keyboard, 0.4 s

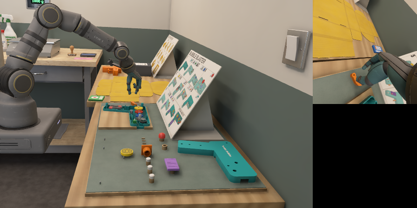R -90 368 1326, -8 99 -8, 72 11 69, 14, tips 13 21 105, 13 58 105, 5 37 62. Base. Camera 442, 2 30 95, 100 -5 0

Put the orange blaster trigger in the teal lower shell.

> d1 x1
